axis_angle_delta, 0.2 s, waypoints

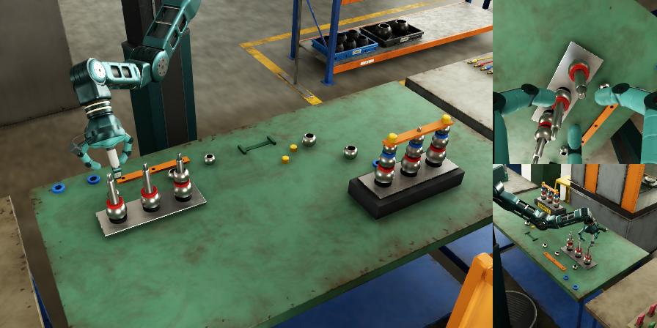R 275 -565 1003, 0 0 -100, -90 45 0, 53, tips 0 -34 139, 31 18 140, -30 18 140. Base. Camera 1148 -1167 1806, -47 63 -62, 80 60 0

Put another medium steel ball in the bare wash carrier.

position: 4.1 2.4 0.7; rotation: -0.01 -0.01 1.00 5.2; gripper: 5.4; thumb: 0.0 -0.1 0.1; index: 0.0 0.0 0.0; middle: 0.0 0.0 0.0
base: 0.0 0.0 0.0
